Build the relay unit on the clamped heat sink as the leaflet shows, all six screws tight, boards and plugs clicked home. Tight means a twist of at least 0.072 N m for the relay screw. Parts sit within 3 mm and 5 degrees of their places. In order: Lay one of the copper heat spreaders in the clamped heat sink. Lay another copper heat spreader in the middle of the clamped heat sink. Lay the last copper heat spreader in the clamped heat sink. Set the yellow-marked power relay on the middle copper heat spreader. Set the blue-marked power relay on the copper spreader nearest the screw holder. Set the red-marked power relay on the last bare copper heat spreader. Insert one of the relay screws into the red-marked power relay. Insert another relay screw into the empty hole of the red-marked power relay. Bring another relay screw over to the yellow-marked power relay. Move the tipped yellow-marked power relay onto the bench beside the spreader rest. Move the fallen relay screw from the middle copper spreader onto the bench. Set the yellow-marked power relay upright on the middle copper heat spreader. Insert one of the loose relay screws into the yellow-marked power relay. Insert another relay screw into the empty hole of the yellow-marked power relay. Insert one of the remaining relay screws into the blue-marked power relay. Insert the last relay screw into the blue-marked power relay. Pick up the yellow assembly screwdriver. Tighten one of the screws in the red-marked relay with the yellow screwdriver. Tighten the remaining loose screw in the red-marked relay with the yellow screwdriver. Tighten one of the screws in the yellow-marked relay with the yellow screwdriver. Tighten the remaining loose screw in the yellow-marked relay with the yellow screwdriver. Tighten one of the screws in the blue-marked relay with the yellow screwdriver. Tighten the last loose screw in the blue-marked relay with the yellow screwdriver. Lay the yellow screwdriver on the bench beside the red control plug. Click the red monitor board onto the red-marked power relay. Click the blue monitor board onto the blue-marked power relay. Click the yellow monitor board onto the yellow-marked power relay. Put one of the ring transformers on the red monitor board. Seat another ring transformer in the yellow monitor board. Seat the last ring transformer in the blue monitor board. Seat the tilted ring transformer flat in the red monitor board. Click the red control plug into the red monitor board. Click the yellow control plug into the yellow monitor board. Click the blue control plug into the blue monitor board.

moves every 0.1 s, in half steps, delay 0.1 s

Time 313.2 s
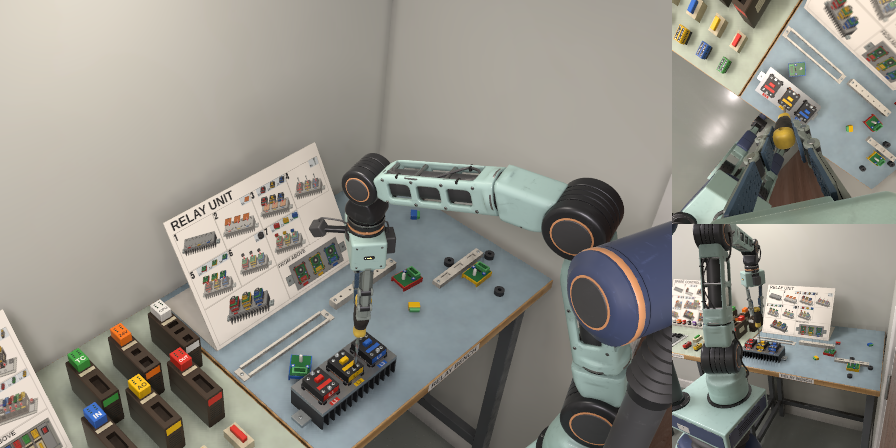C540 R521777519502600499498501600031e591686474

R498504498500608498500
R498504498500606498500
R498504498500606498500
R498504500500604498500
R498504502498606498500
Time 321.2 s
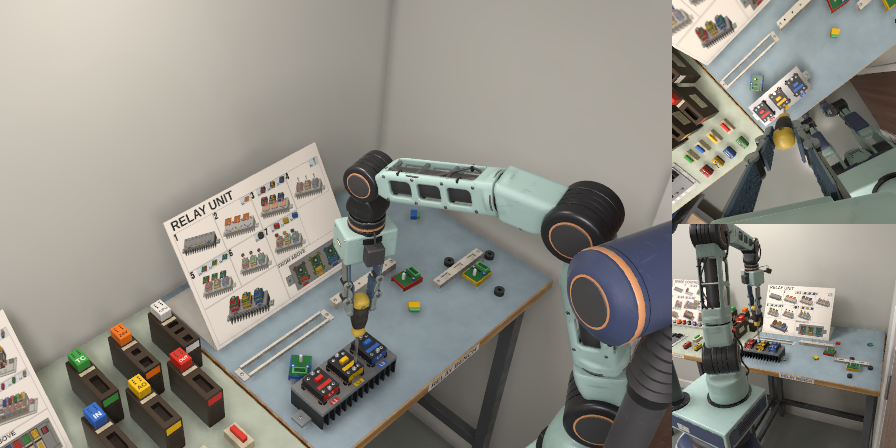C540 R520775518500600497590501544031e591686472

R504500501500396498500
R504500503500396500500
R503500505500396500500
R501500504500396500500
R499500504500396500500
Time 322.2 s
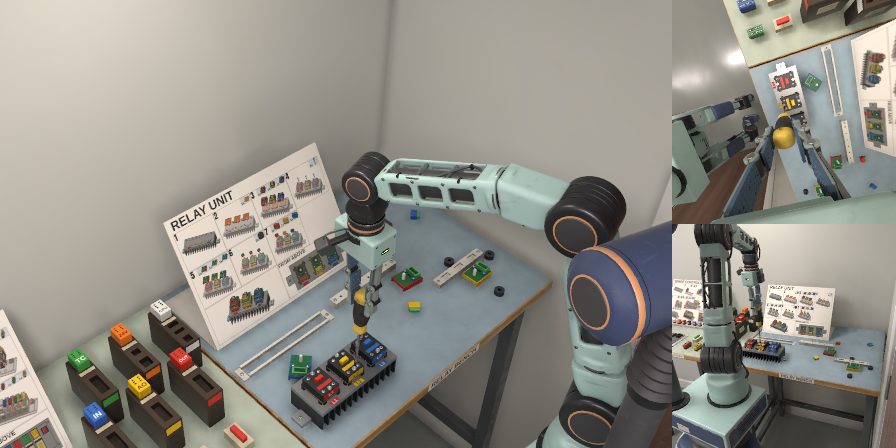C540 R521776520502600502425501566031e593686474

R498498502500394500500
R496500501500396500500e500500498
R496502501500404500500
R498508500500440500500
R500514502500478500500
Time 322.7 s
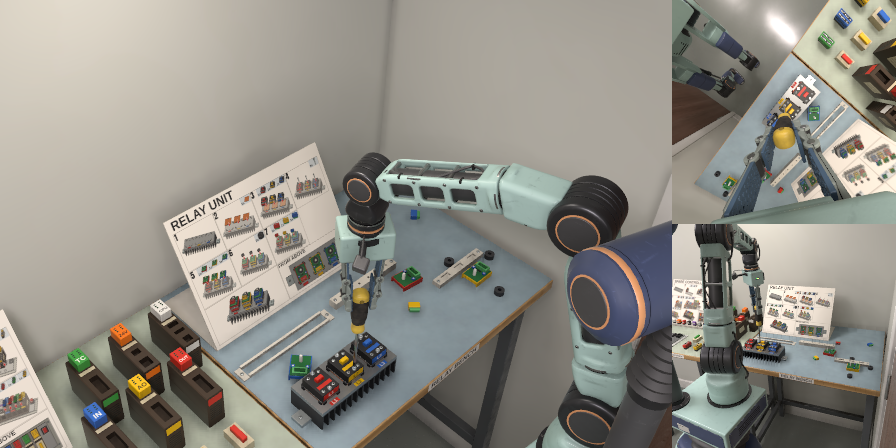C540 R520776520500600503403501477031e593686475

hold
R500506500500500500500
hold
hold
R502506500500544500500
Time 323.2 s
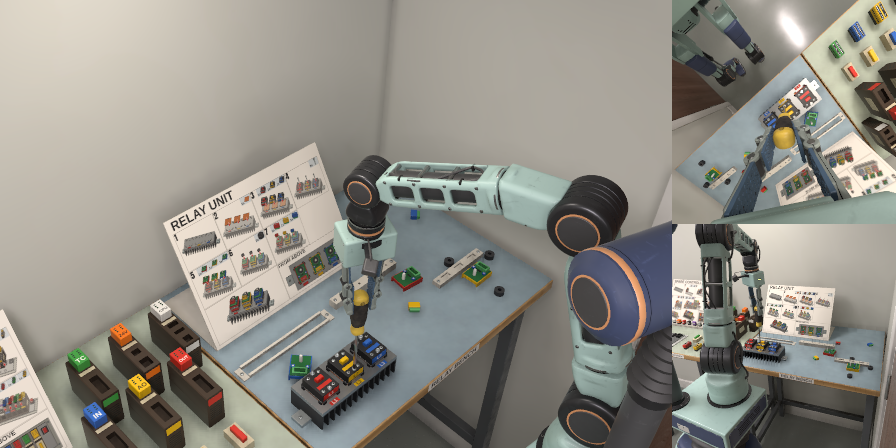C540 R521777520500600503406501467031e593686475

R502506500500588500500
R502506498500606500500
R502506498500608500500
R502506498500608500500
R502506498500606500500
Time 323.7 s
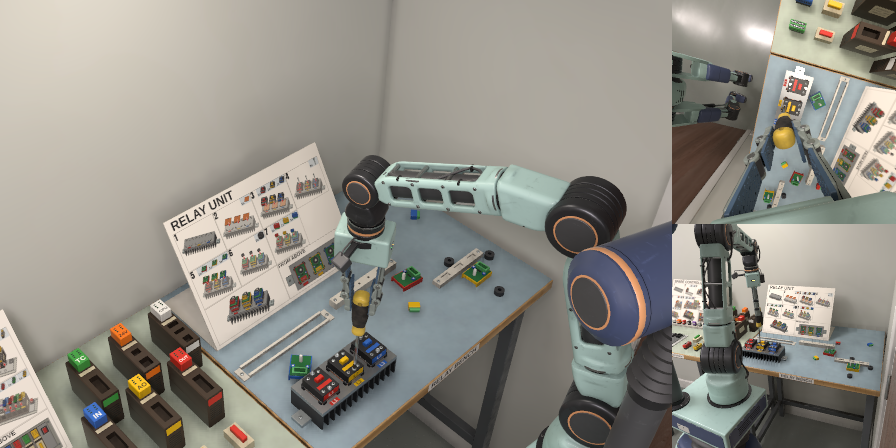C540 R521777520502600502407501536031e592686474

R501506496500606500500
R501506496500608498500
R499506496500606498500
R498506498500606500500
R500506498500606500500
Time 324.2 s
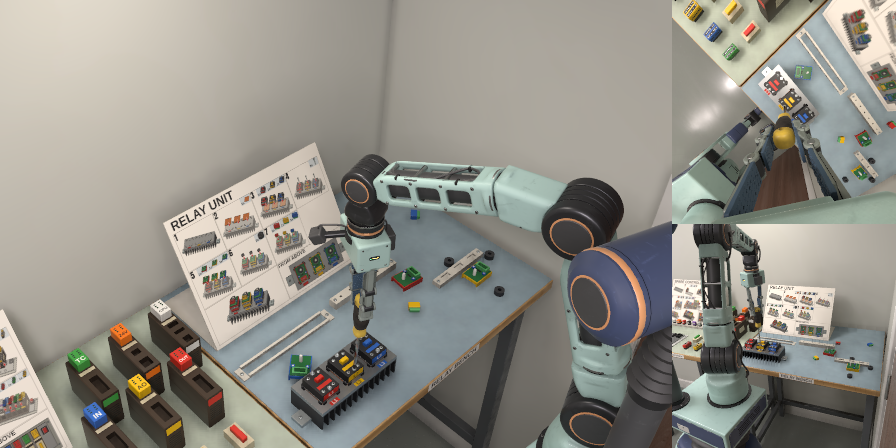C540 R521777519502600500478501598031e591686474

R498506498500608500500
R496506497500608498500
R496506497500608498500
R498506500500606500500
R498506500500608500500
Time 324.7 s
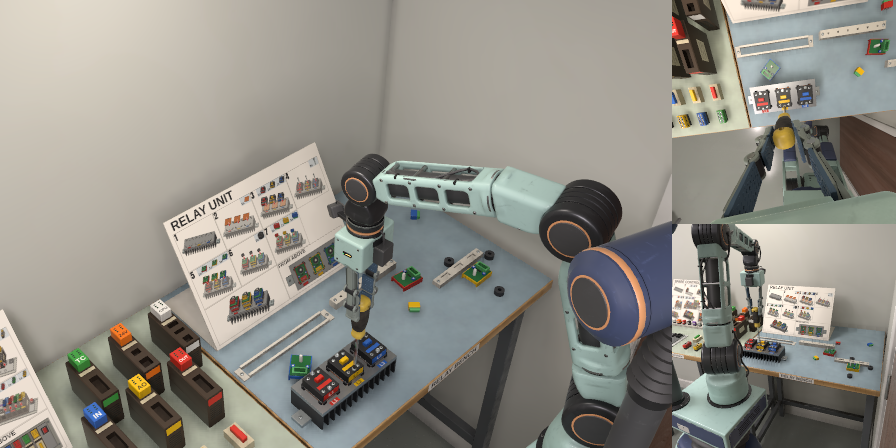C540 R520777518501600498568501573031e590686473

R498506500500606498500e492502488
R496506501500606498500
R498506502500608500500
R498504502500608500500
R497504504500608500500
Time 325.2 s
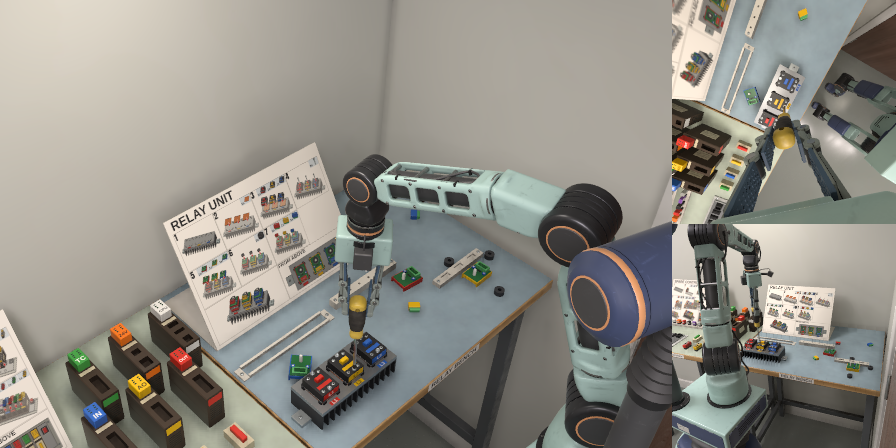C540 R520777518498600498599501484031e590686471

R497504504500608498500
R499504504500608500500
R501504504500598500500
R502496502500564500500
R500486500500518500500
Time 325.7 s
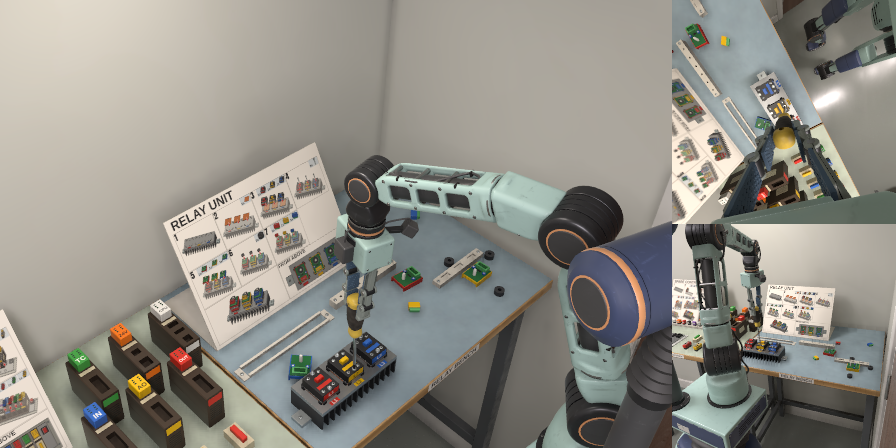C540 R519777519497600500543501410031e590686469

R500486498500462500500
R501494496500418500500
R501500496500400498500
R503500496500398498500
R502500498498396500500
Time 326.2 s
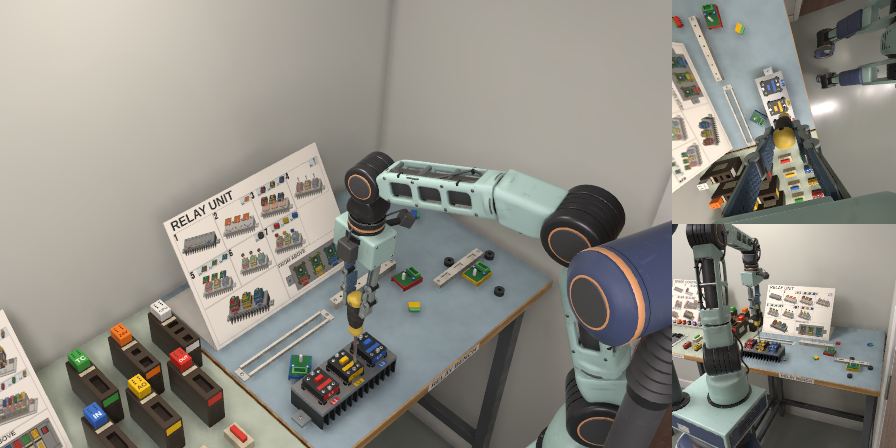C540 R519775519498600499575501434031e590686470

R502500498498396500500
R502500498500394500500
R505500497500396500500
R504500499500398500500
R504500501500398500500
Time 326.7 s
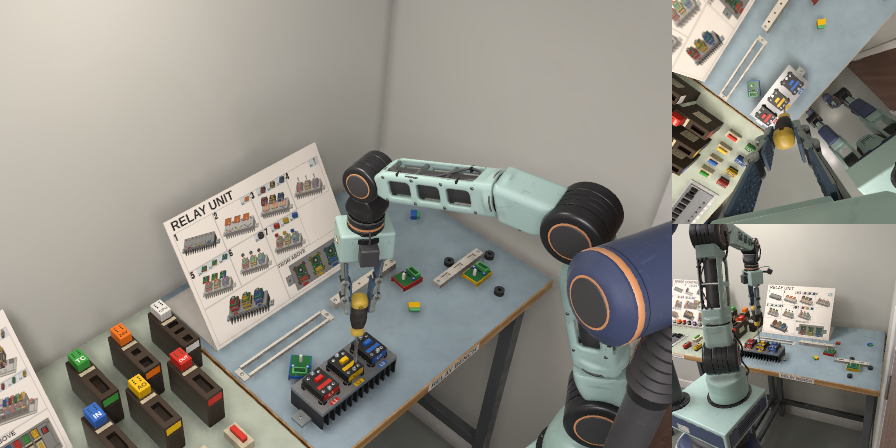C540 R520775518500600498597501526031e591686472

R504500503500396500500
R504500503500394500500
R504500503500396500500
R504500503500396500500
R502500502500394500500e496500499
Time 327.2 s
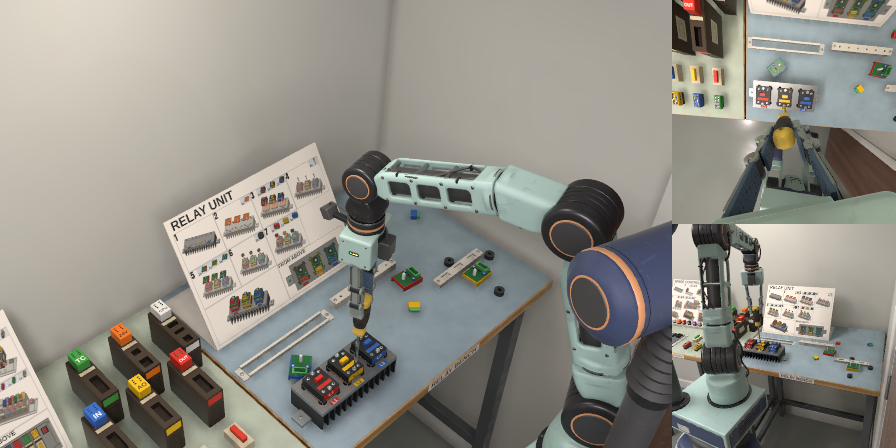C540 R521776519502600499533501594031e591686473

R500500502500396500500
R500500502500396500500
R501500504500398500500
R499500506500396500500
R497500504500394500500
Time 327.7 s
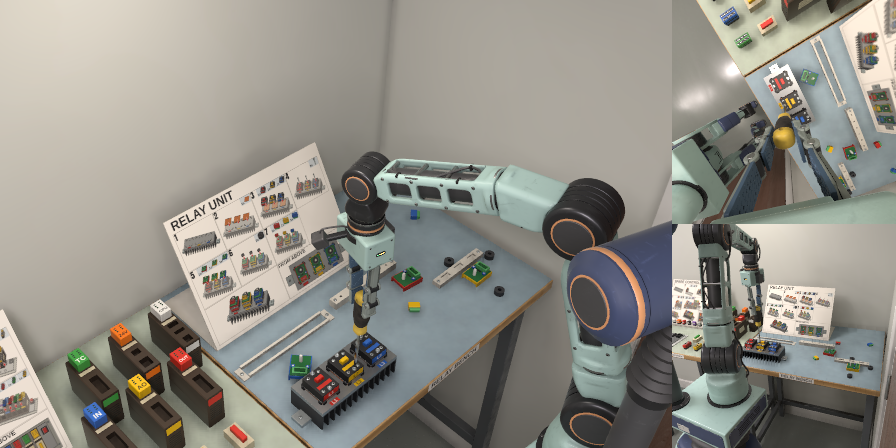C540 R522776519502600501440501580031e592686473

R497500504500394500500
R498500502500396500500
R498500502500394500500
R498500502500402500500
R498508502500440500500
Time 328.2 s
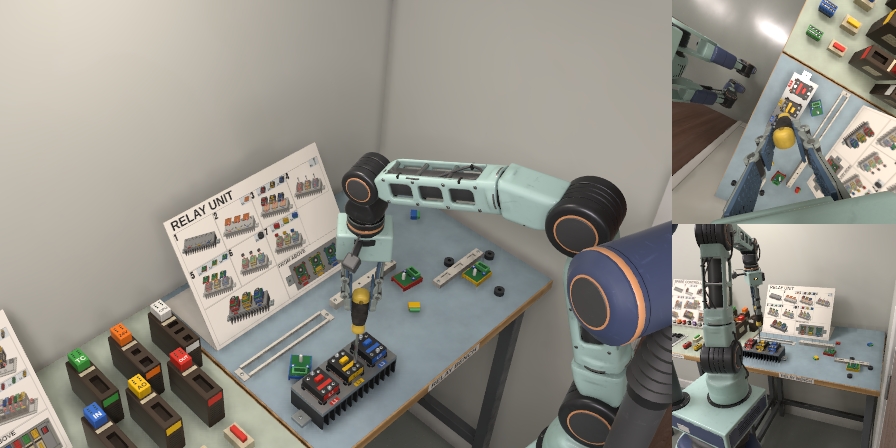C540 R521776520501600502400501494031e593686475

R498514500500478500500
R500512500
hold
hold
R500506500500502500500
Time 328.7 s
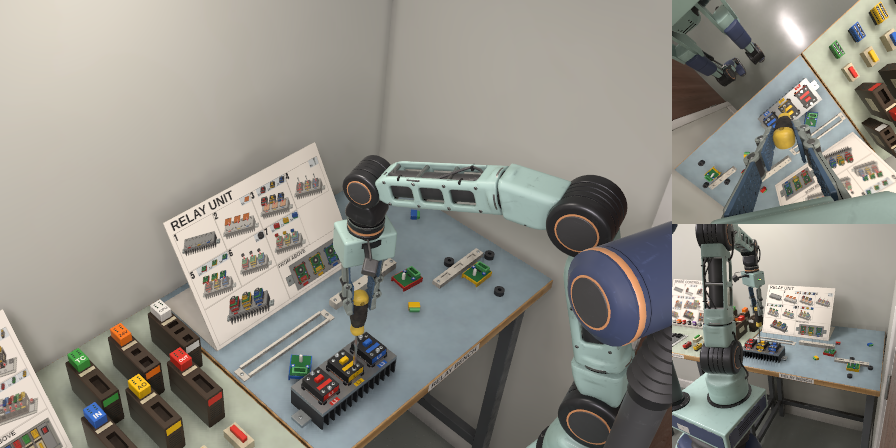C540 R520777520500600503406501467031e593686475

hold
R500506500500508500500
R500506498500544500500
R502506498500584500500
R502506498500602500500
R502506498500608500500
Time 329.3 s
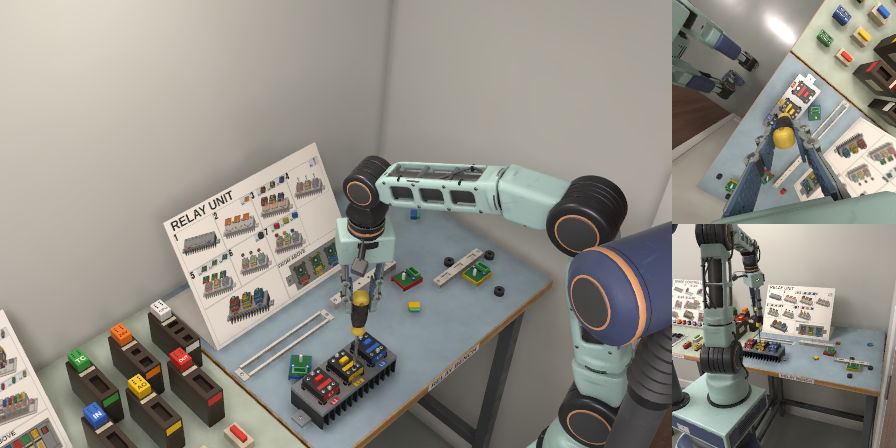C540 R521777520501600503400501497031e593686475

R502506498500608500500
R503506496500606500500
R501506496500606500500
R501506496500608498500
R500506498500606498500
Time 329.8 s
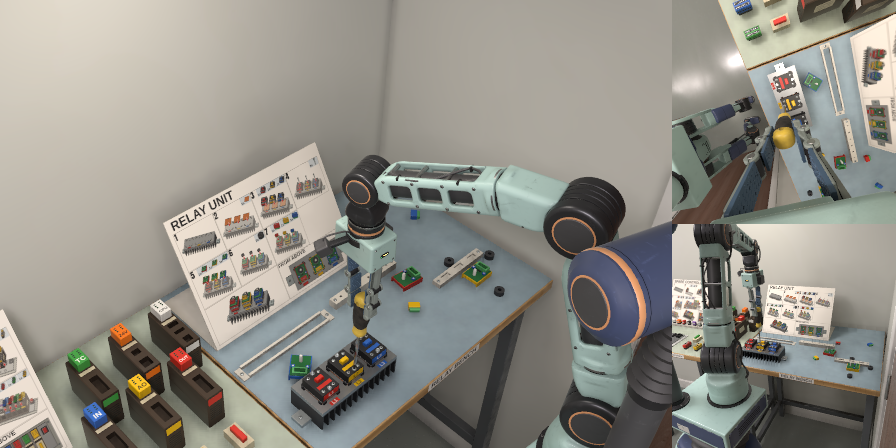C540 R522777519502600501443501582031e592686474

R500506498500608500500
R500506498500608500500e492502490
R498506498500606498500
R496506497500608498500
R496506497500608498500
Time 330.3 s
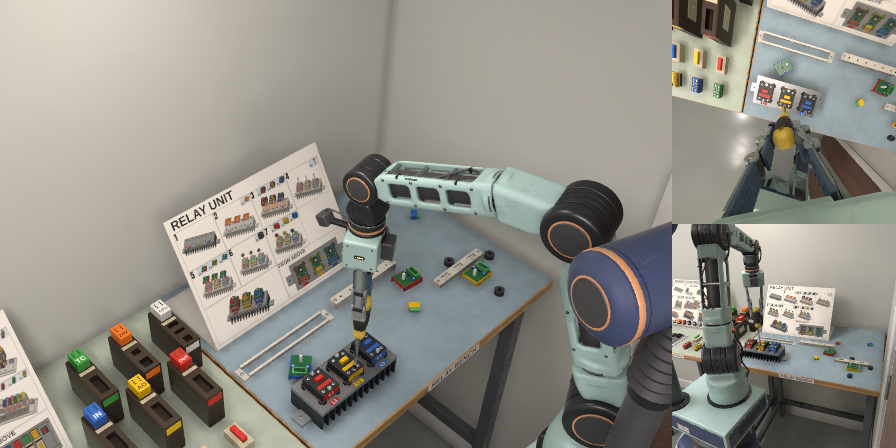C540 R521777519501600498535501594031e590686472

R498506498500606498500
R498506500500608498500
R498506500500606500500
R498506502500610500500
R498506502500608498500
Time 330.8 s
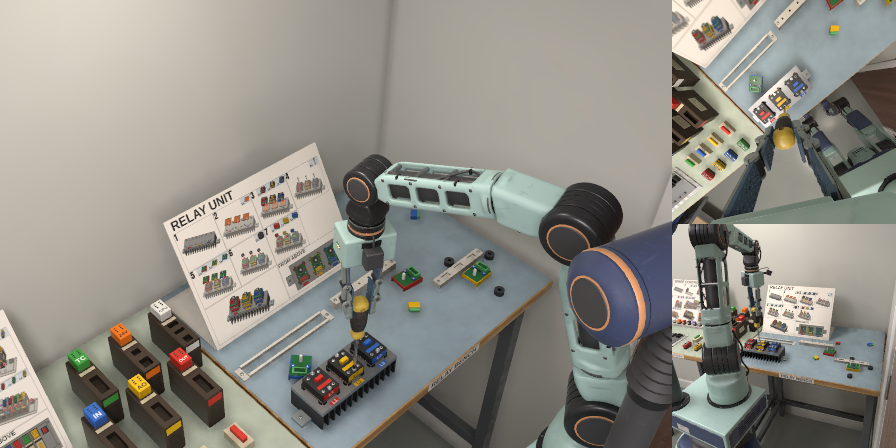C540 R520777518499600498597502522031e590686471

R497506504498608498500
R497504504500604500500
R500504502500606500500
R500504502500608500500
R499504504500600500500
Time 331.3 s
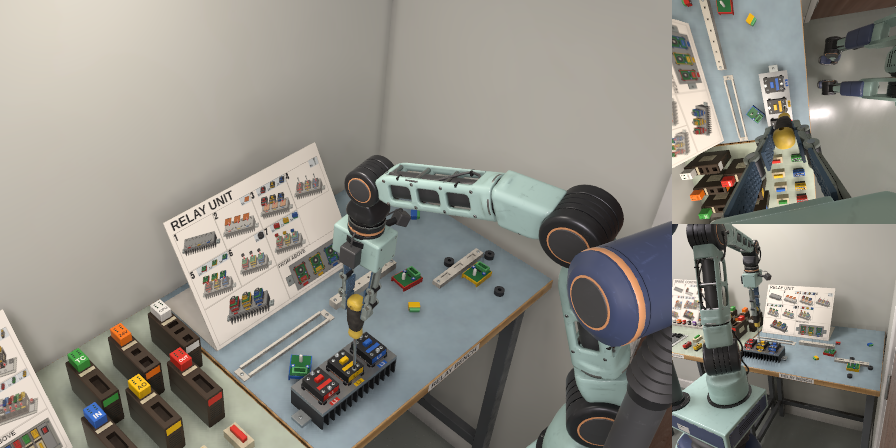C540 R519777519497600499573502431031e590686470

R500496502498564498500
R500486500498518500500
R500486498500462500500
R501492496500418500500
R501500496500398498500
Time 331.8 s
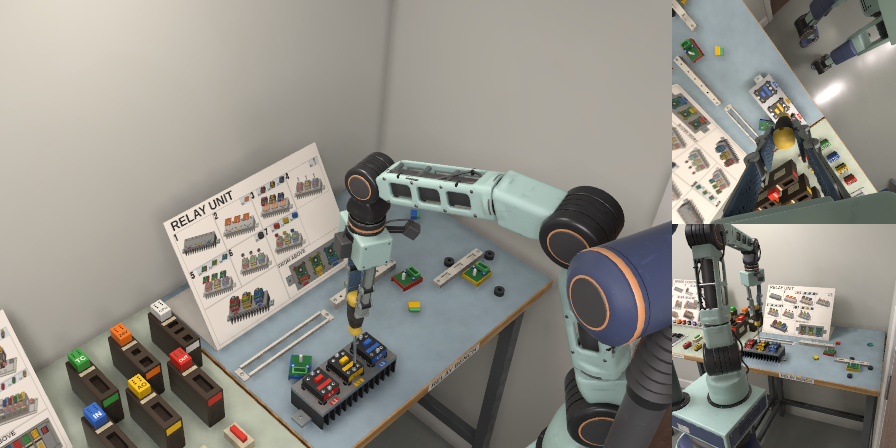C540 R519776519497600500545501411031e590686469

R502500498500394500500
R502500498500396500500
R503500496500396500500
R503502496500394500500
R504500499498396500500e496500501
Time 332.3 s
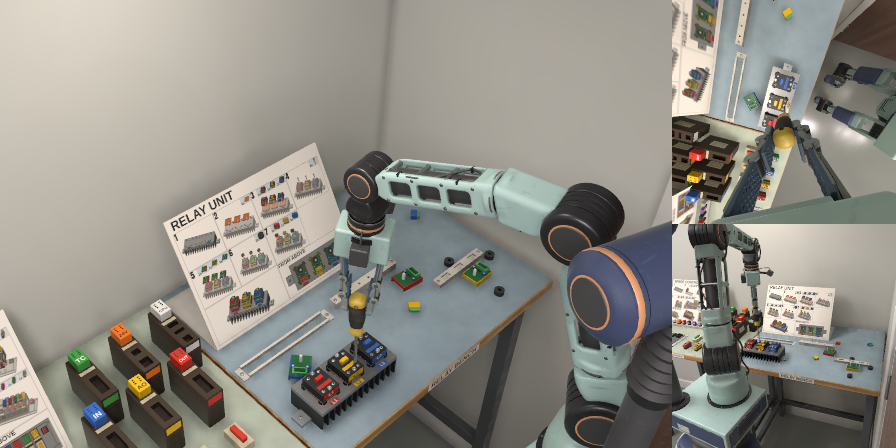C540 R520776518499600498599501486031e591686471

R506500501498396500500
R504500501500396500500
R504500501502394500500
R504500501500394500500
R504500503500396500500
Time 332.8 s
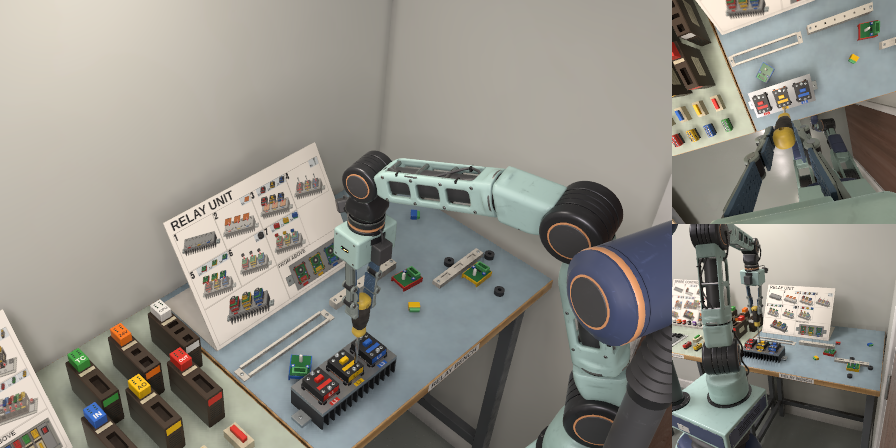C540 R521776518501600498567501575031e591686472

R501500504500396500500
R501500504500394500500
R501500504500394500500
R500500502500394500500
R499500504500394500500
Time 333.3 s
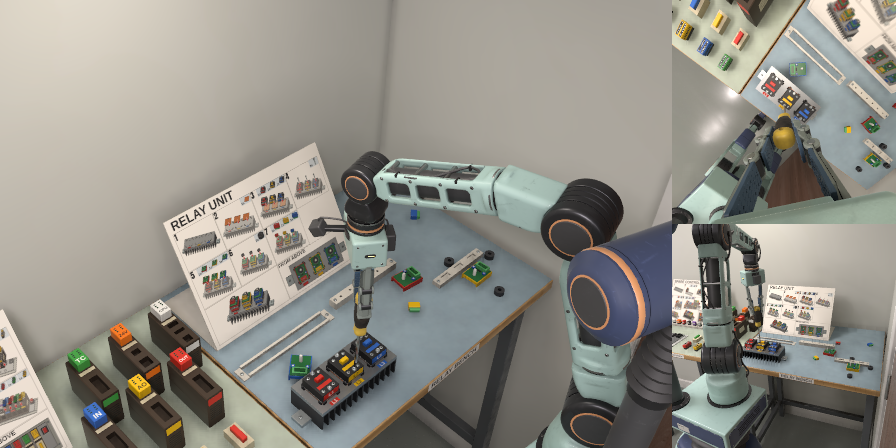C540 R521776519503600499475501597031e591686473

R499500504500396500500
R499500504500396500500
R498500502500394500500
R498500502500396500500
R497500504500396500500
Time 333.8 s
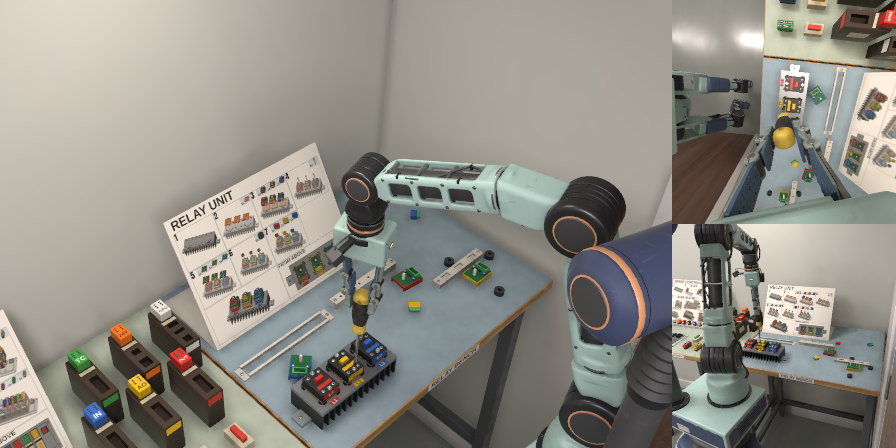C540 R521776520502600502405501532031e592686475

R498500502500404500500
R498508500500438500500
R498514500
R500510500
R500506500500500500500
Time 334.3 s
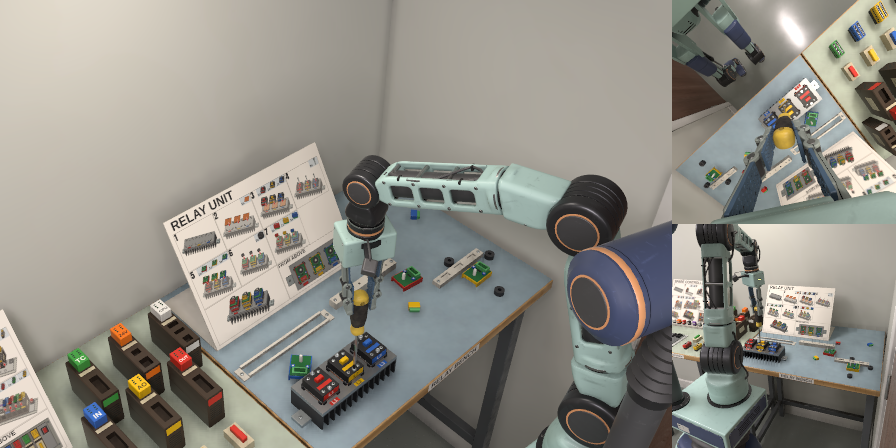C540 R520777520500600503405501467031e593686475

hold
hold
R502506500500544500500
R504506499500588500500e492502490
R504506499500606500500
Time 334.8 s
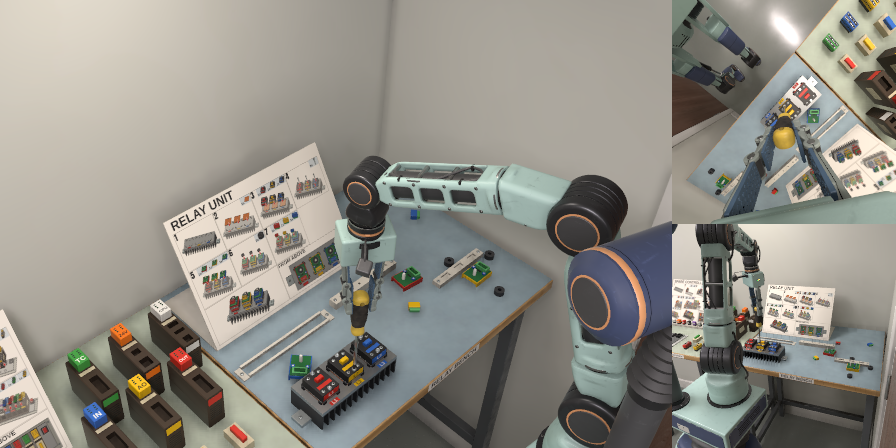C540 R521777520500600503401501488031e593686475

R503506496500608498500
R502506498500608498500
R502506498500606500500
R503506496500608500500
R501506496500608498500
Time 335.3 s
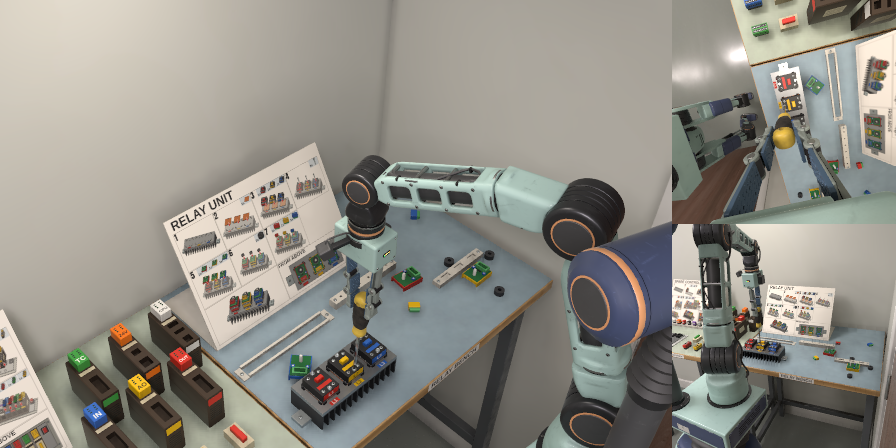C540 R522777519502600501434501575031e592686474

R499506496500608498500
R498506498500608498500
R500506498500608500500
R500506498500606500500
R498506498500608498500
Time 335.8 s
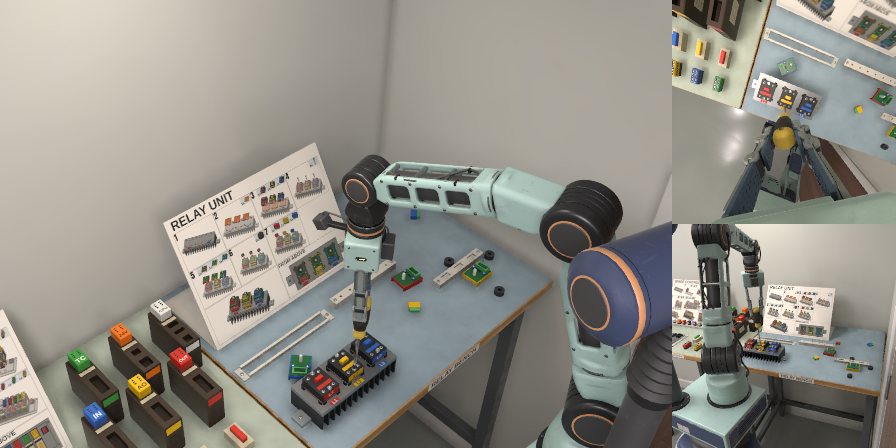C540 R521777518501600498526501597031e591686473

R496506497500608498500
R496506499500606498500
R498506500500606498500
R498506502500608500500
R498506502500606500500
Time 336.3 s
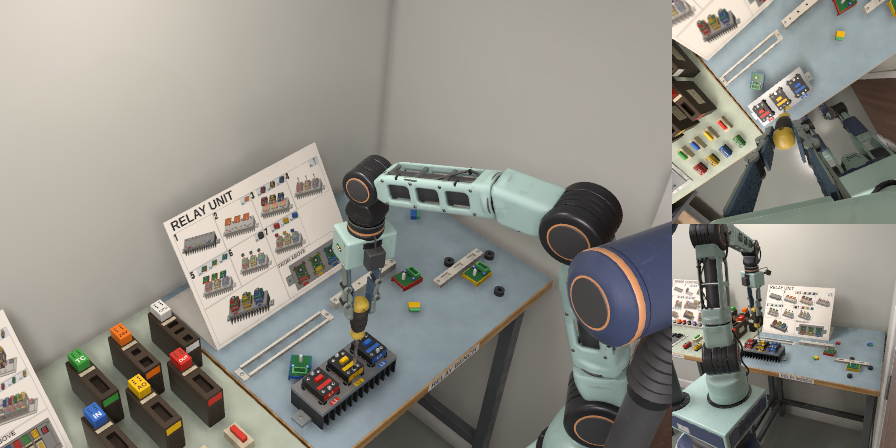C540 R520777518499600498595501532031e590686472

R498506502500608498500
R498506502498608498500
R499504504500606500500e490500488
R499504504500608500500
R498504502500608498500
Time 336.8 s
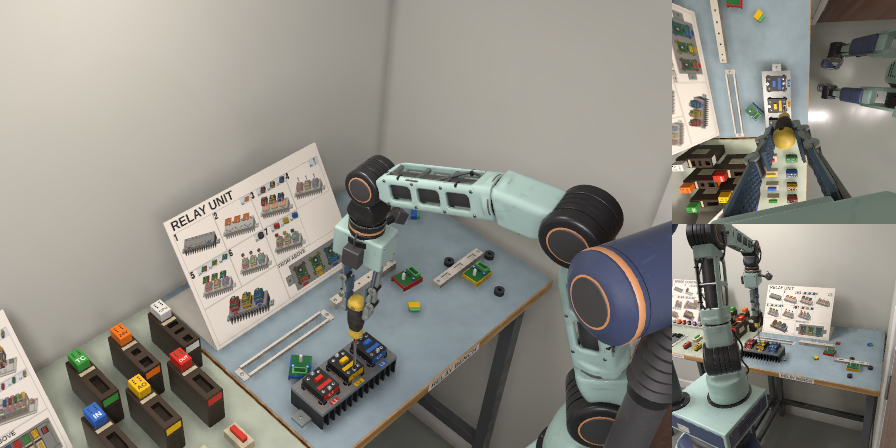C540 R520778519497600499579502439031e590686469

R500504502500600498500
R502496502500562500500
R502486500498518500500
R500486498498462500500
R498494498500418500500
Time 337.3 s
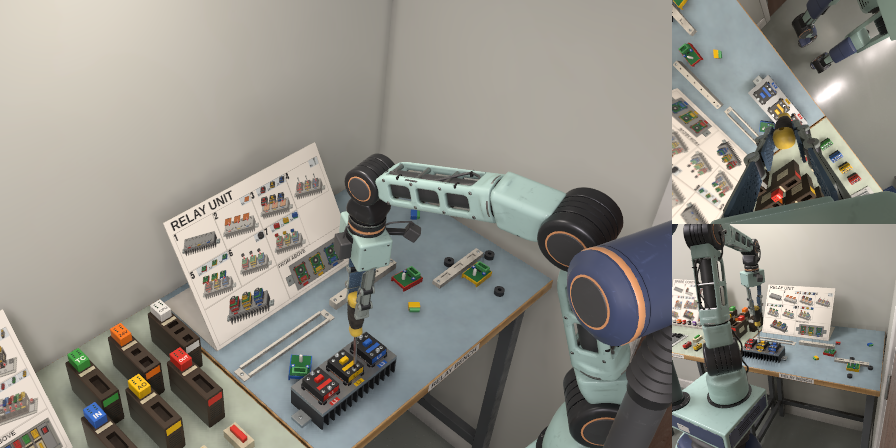C540 R519776519497600500538501408031e589686468

R500500498500398500500
R503500496500394500500
R503500496500396500500
R503500496500398500500
R504500499500396500500
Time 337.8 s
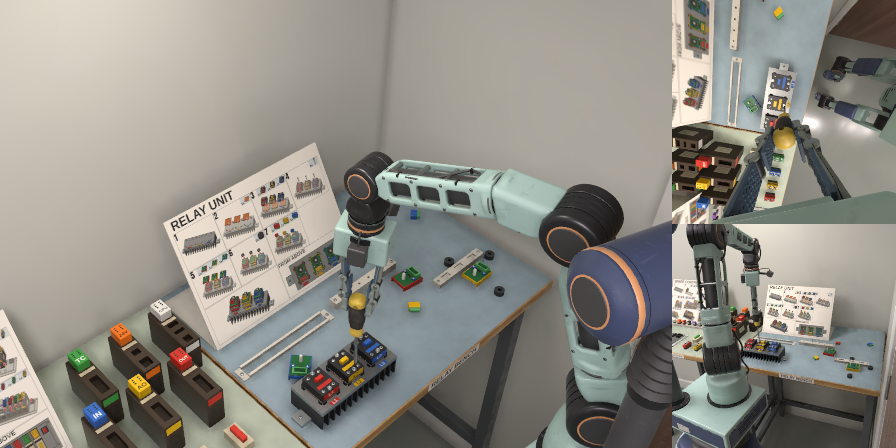C540 R520776518498600498597501476031e590686470

R504500499500394500500
R504500499500396500500
R504500501500396500500
R504500501500396498500
R504500503500396498500
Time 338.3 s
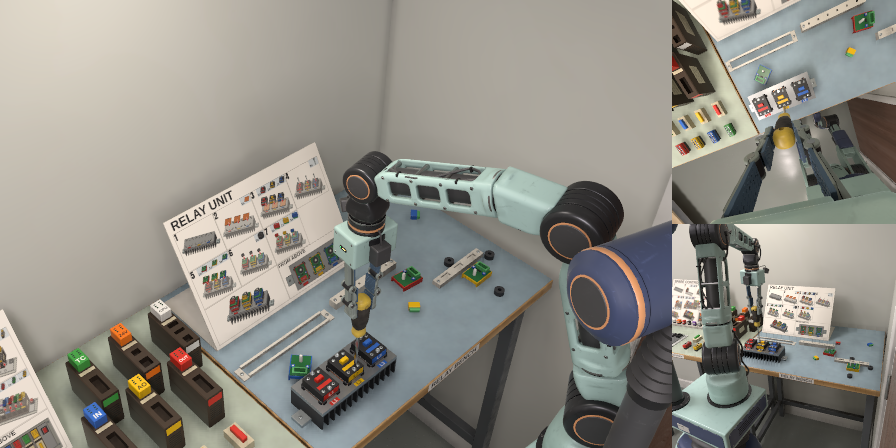C540 R521776518501600498574501568031e591686472

R502500502500394500500
R502500502498396500500
R504500503500396500500
R501500504500394500500
R501500504500396500500
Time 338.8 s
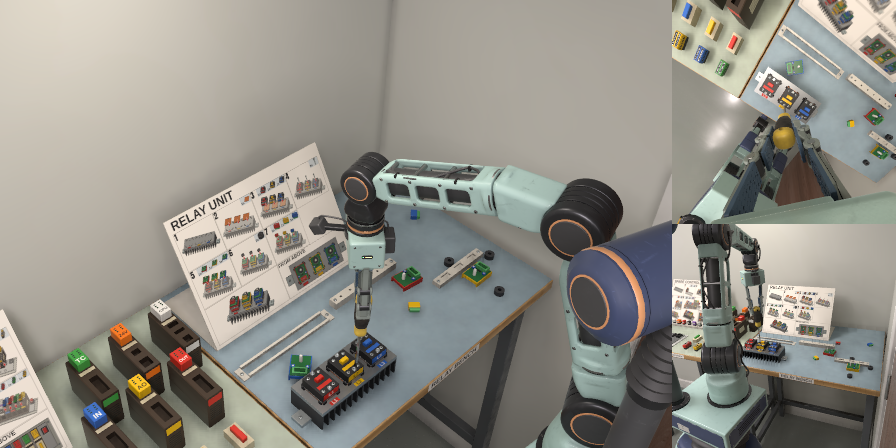C540 R522776519503600500485501599031e591686473

R499500504500396500500
R499500504500394500500e500500498
R499500504500394500500
R498500502500394500500
R497500504500396500500
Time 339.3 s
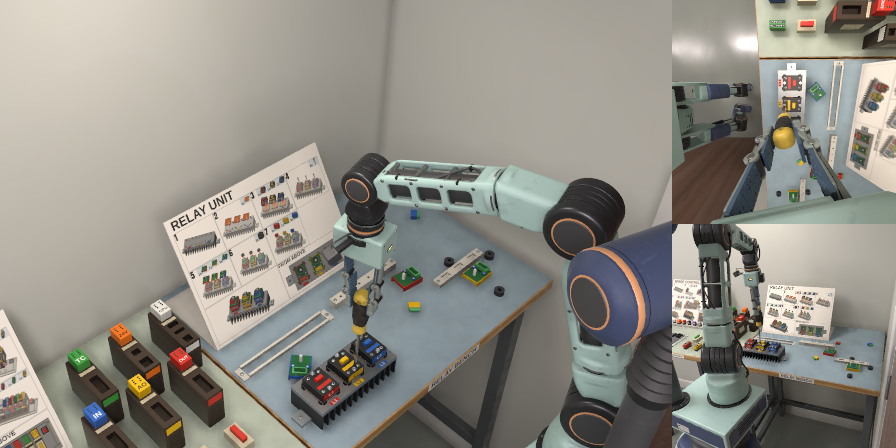C540 R521776520502600502409501542031e592686473

R496500501500394500500
R496502501500402500500
R498508502500438500500
R500512500
R500510500
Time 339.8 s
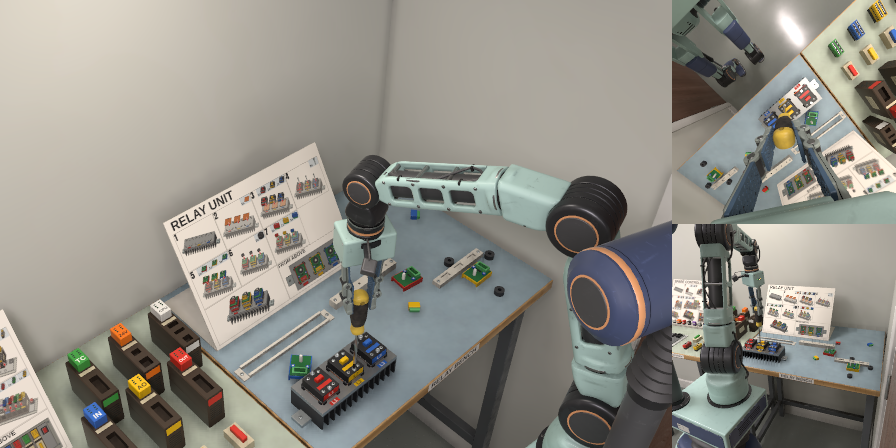C540 R520777520500600503405501467031e593686475

hold
hold
R502506500500542500500
R504506501500582500500
R504506499500600500500
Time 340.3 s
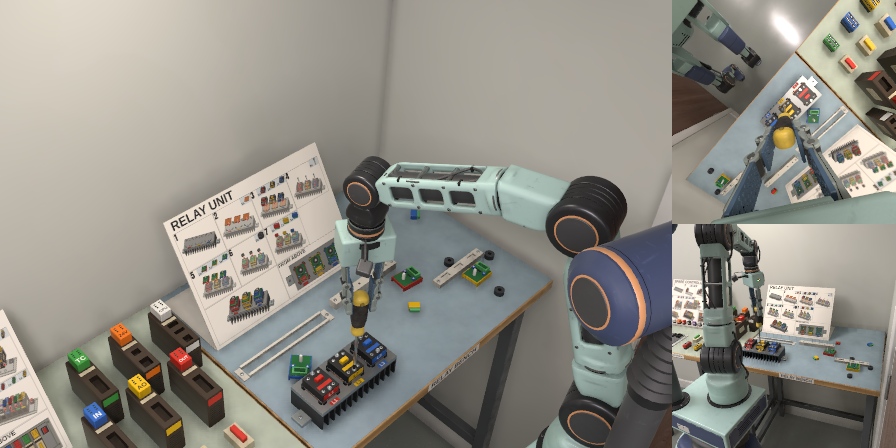C540 R521778520500600503401501487031e593686475

R502506498500602500500
R502506498500600500500
R500506498500600500500
R500506498500602498500
R501506496500602498500
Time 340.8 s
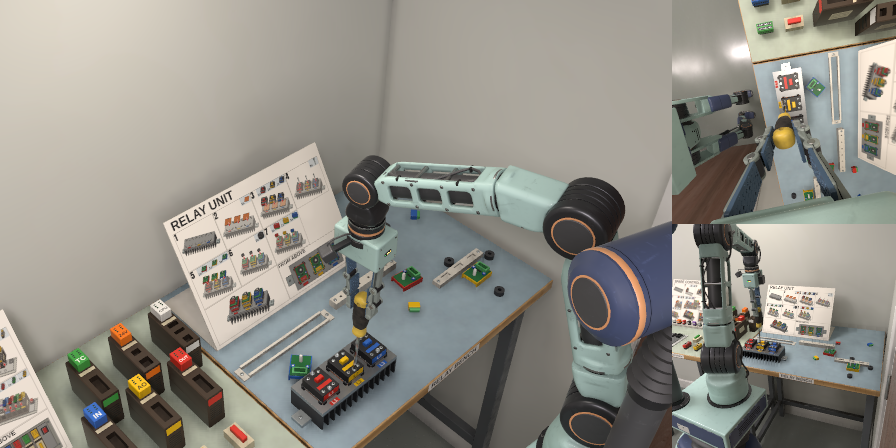C540 R521778520502600501429501571031e592686474

R501506496500602500500
R501506496500602500500
R498506498500602498500
R498504498500602498500e490502490
R498506498500602498500
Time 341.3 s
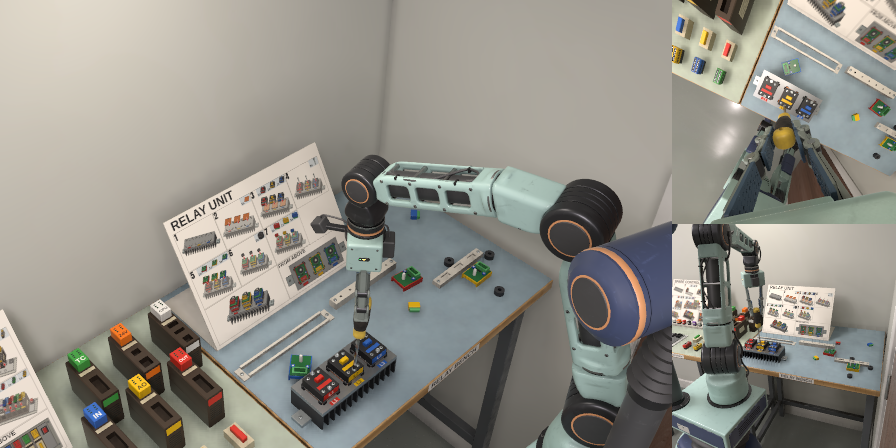C540 R521778519502600498515501599031e591686473

R498506498500602498500
R498504498500604498500
R498504500500598498500
R500504500500564498500
hold
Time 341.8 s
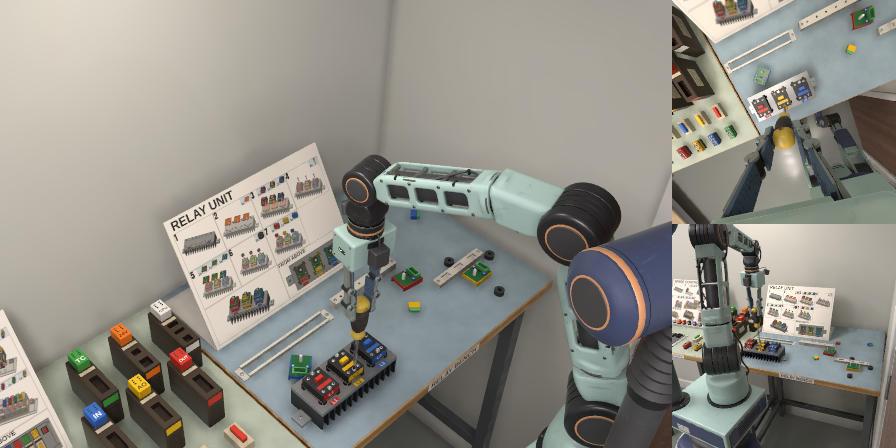C540 R520778518500600497584501554031e590686471

hold
hold
R502504500500498498500
R502502500500492498500
R502490500
R504476501500496498500
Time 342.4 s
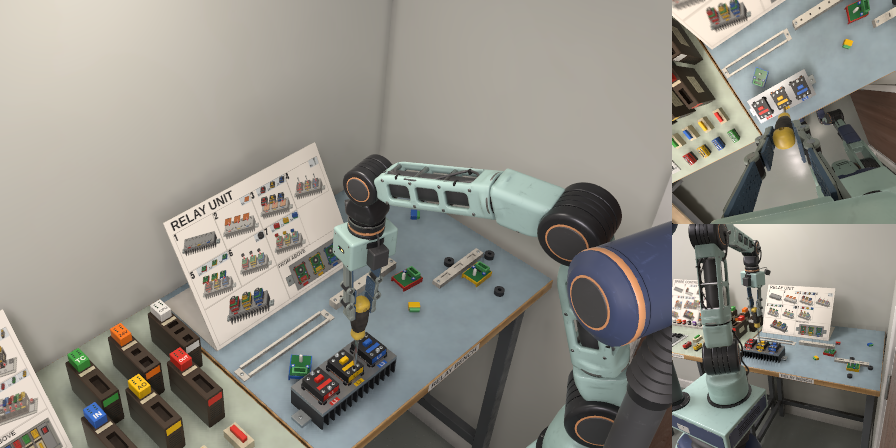C540 R521778518500600497585502553031e590686471

R512478511500488498500
R522490521500476500500
R529498528500468500500
R533500531500466500500
R533500531500466500500
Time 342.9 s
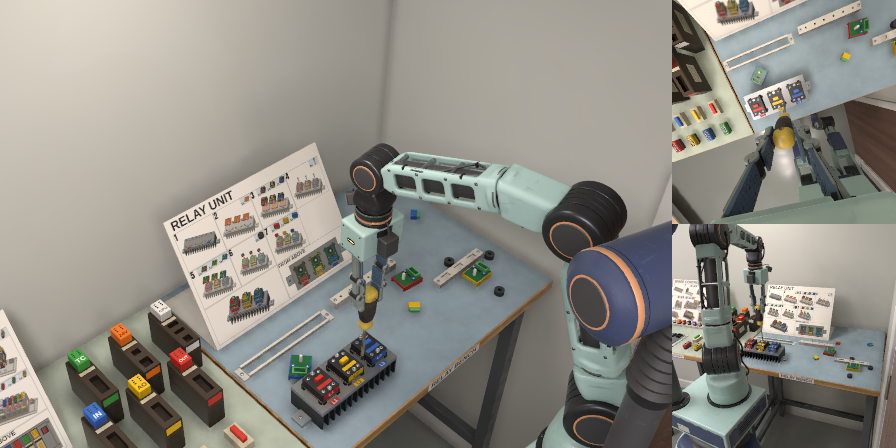C540 R525774522501600497575501566031e592686472

R531500528500468500500
R530500526500470498500
R524500523502466498500
R515500515500442500500
R507500507500416500500
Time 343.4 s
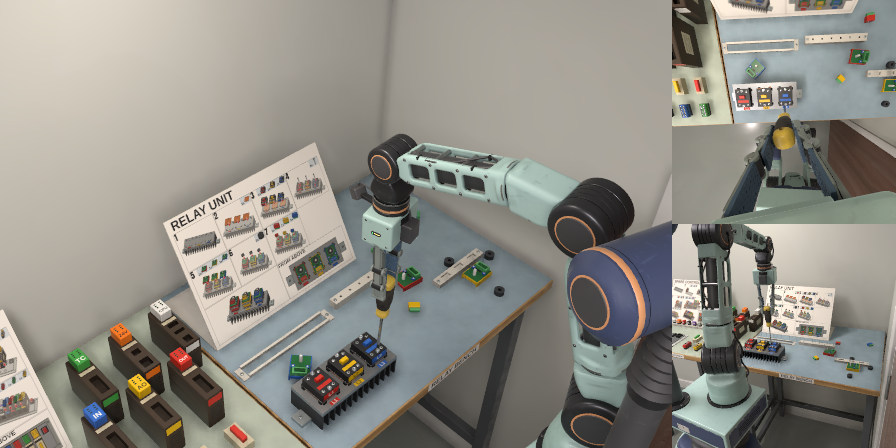C540 R533774530502600498551501586031e594685473

R501500504500402500500
R500500502500398500500
R502500502500400500500
R501500504500400500500
R499500504500398500500
